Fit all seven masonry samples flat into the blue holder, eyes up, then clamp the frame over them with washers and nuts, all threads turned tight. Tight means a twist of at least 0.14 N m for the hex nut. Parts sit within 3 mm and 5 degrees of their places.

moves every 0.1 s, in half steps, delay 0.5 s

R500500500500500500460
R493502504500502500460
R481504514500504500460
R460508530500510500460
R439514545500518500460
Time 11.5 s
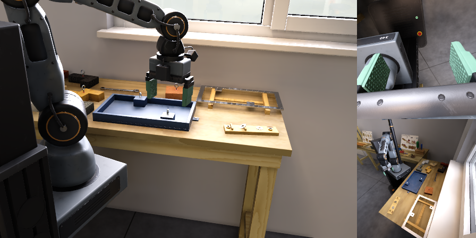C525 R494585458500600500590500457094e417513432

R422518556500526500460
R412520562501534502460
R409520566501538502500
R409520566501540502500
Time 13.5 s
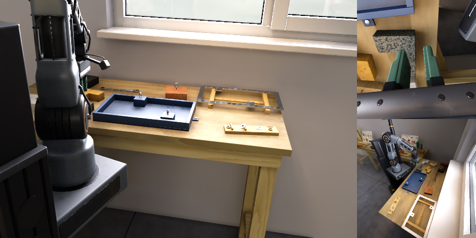C525 R415603515501600499489499401023e429512441

hold
hold
hold
R500510500
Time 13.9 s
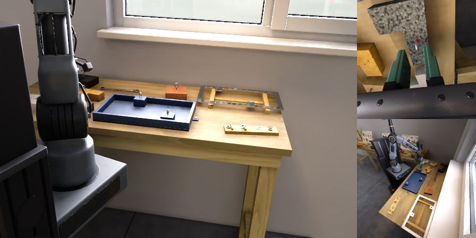C525 R402607524501600500476500403023e424514454

R500524500
R502540499498500501500
R502550496
R501544497
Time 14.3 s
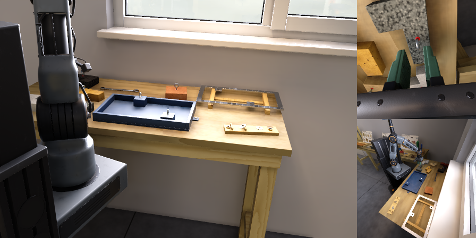C525 R402607524500600500475500403023e424514455

R501530497
R502514499
hold
R500500500
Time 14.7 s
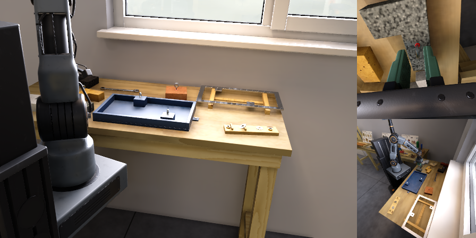C525 R402614524500600499475499403023e423515458

R500500500500500500476
hold
hold
hold
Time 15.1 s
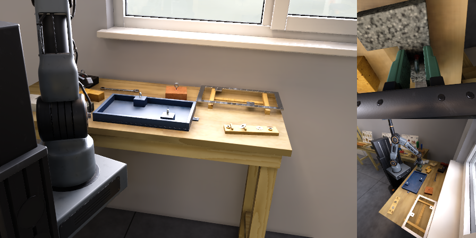C525 R402619524500600499475499403023e422516461

hold
hold
hold
hold
R500484500
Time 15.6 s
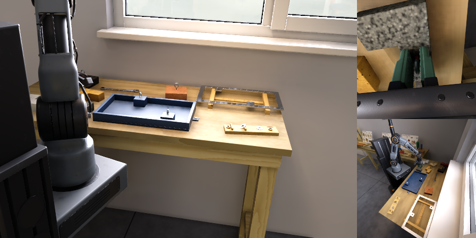C525 R402619524500600499475499403009e422516462

R500464500
R500432500
R506408499
R539414494500496500500
R578440489
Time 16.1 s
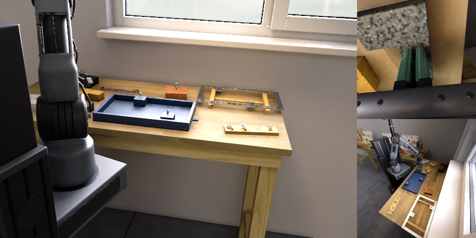C525 R402619524500600499475499403004e422516461

R604470485499496498500
R613488484501494497500
R617496483501492497500
R617498483499494498500
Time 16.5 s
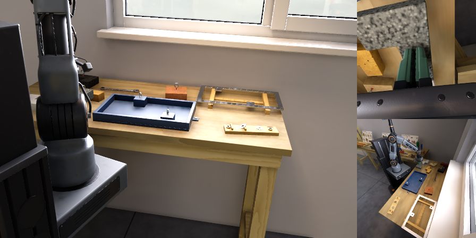C525 R403604524500600500475499403004e425514454

R617498483499494498500
R614504483501494497500
R603520483501496497500
R586534486
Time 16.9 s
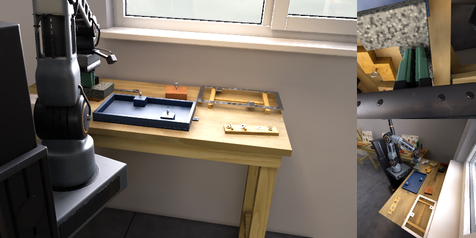C525 R426599520499600499480499402004e429512445

R550540492
R518534498
R502518499
R500504500
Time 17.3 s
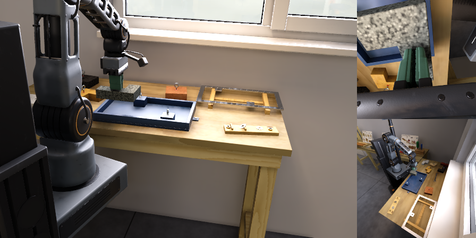C525 R450600517499600500484499401004e432512443

hold
hold
hold
hold
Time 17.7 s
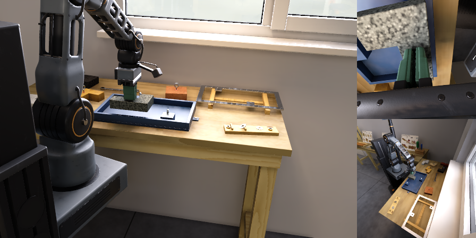C525 R459608515500600499484499401004e434513448

R498500501500498500500
R497502502
R498504501
R500506500
R500508500
R500510500
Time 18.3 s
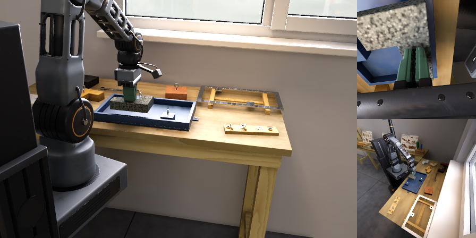C525 R459608515500600499484499401004e435513449

R500508500
R500508500
R500508500
R500508500
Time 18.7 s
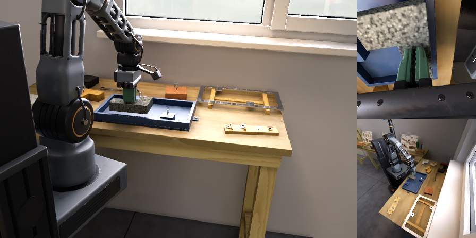C525 R459610516500600499485499401004e435513450

R499508498
R499508498
R500508500
R502508499
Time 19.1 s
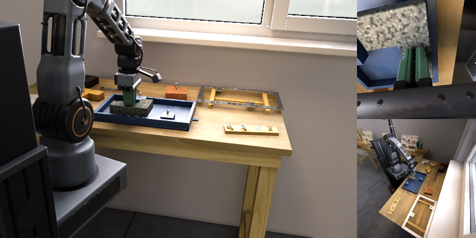C525 R459612516500600499485499401004e436513451

R502508499
R500506500
R500504500
R500506500502500499520
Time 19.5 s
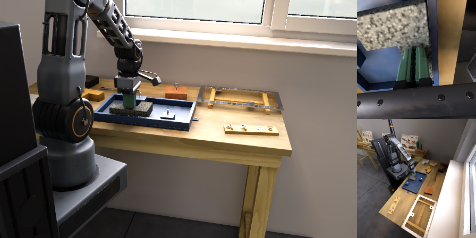C525 R459615516500600499485499401004e436514453

hold
hold
hold
hold
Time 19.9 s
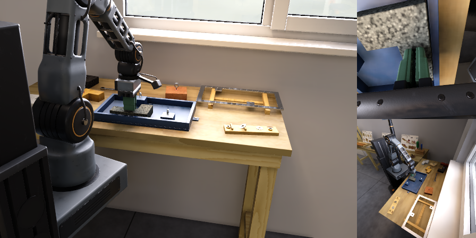C525 R459617516500600499485499401004e437514454

hold
hold
hold
hold
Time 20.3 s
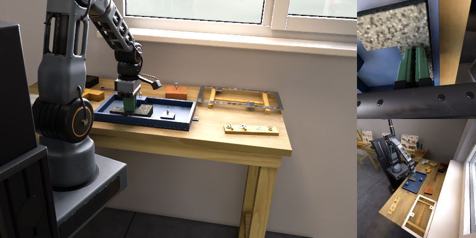C525 R459617516500600500485500401004e437514454

hold
R500482500
R497464502500498500500
R480448517500488500500
R460444537498474501500
R436462556498458501500
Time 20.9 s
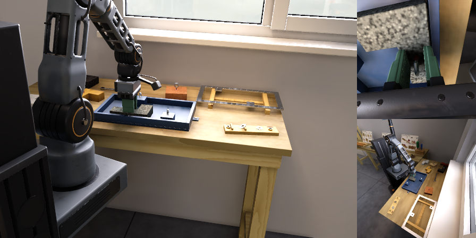C525 R459618516500600500485500401024e437514455

R420488569500444500500
R416500574500436500500
R419502570500432500500
R422502568501432502500
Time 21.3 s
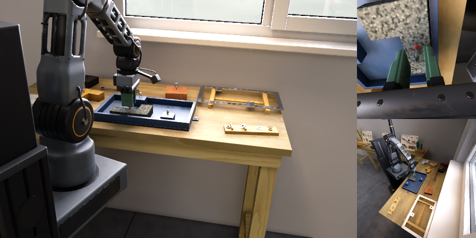C525 R457611517500600500489500401024e435513451

R422502568501432502500
R421502571501432502500
R420502572500432500500
R418504573500438500500
